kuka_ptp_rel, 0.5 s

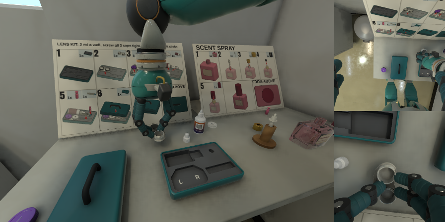R joints 103 45 -89 105 89 -74 -18, 436 -53 48, 0 0 -100, -19 98 0, 11, tips 0 -14 145, 12 15 147, -12 14 147. L joints 122 53 -62 80 -72 115 -30, 493 133 387, 0 0 -100, 0 -100 0, 126, tips 0 75 145, 12 -74 147, -12 -74 147. Torso joints 444. Base. Head -14 26. Camera 194 -23 216, 87 -22 -44, -25 -97 0

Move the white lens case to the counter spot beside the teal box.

R: PTP_REL {A1 0.45, A2 0.40, A3 -0.85, A4 -1.92, A5 0.71, A6 0.91, A7 -43.15}
R: GRIP(0.0)
